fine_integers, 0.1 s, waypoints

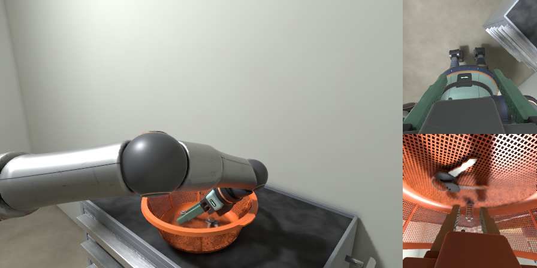R 253 -549 25, 37 64 -67, -87 50 0, 34. L 282 -40 374, 0 0 -100, 0 -100 0, 80. Camera -359 -557 426, 96 -5 -28, -5 -100 0
25335,-54867,2478,-11869,20490,5231,3416,28188,-3982,37408,31399,19,-7,8000

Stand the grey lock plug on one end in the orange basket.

25252,-55079,2669,-11816,20553,5162,3416,28184,-3971,37402,31397,20,-6,8000
